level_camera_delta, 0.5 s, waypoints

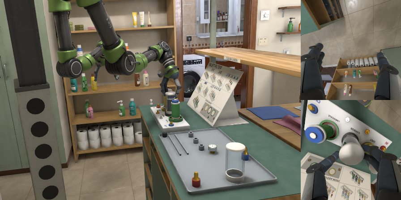R 91 338 1352, -3 100 3, -68 -4 73, 51, tips 0 -34 145, 12 34 147, -12 34 147. L -299 294 1683, 10 98 17, -98 7 19, 126, tips 0 75 145, 12 -74 147, -12 -74 147. Base. Camera 1345, -1 26 97, 100 5 0

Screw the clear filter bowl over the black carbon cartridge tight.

R501500501500431500507t500497500i500504500m500503500 L500500500500500500500 B500500500
